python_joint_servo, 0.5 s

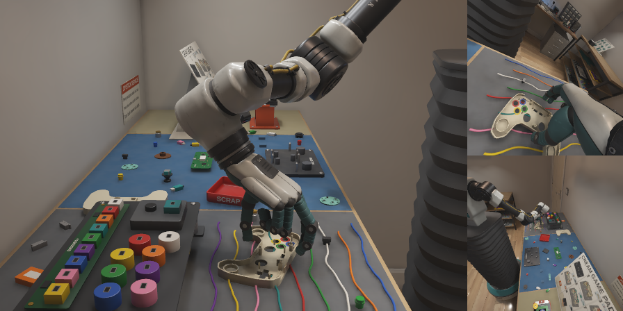R joints 16 38 77 73 -98 -90, 395 -390 39, -1 0 -100, 5 100 0, 71, tips 15 4 125, 24 90 126, 6 90 125, -10 40 66, -22 39 60. Torso joints 438. Base. Camera 989 -247 372, -90 -32 -31, -33 94 0
arm.servo_j([0.276, 0.660, 1.352, 1.281, -1.710, -1.577])
arm.gripper.move(0.071)
arm.move_thumb(0.015, 0.004, 0.125)
arm.move_index(0.024, 0.090, 0.126)
arm.move_middle(0.006, 0.090, 0.125)
arm.move_ring(-0.010, 0.040, 0.066)
arm.move_little(-0.022, 0.039, 0.060)
torso.move(0.438)
base.move(0.000, 0.000, 0.000)

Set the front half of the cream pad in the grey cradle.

arm.servo_j([0.285, 0.629, 1.290, 1.236, -1.683, -1.624])
arm.gripper.move(0.072)
arm.move_index(0.024, 0.090, 0.125)
arm.move_middle(0.006, 0.090, 0.126)
arm.move_little(-0.021, 0.039, 0.059)
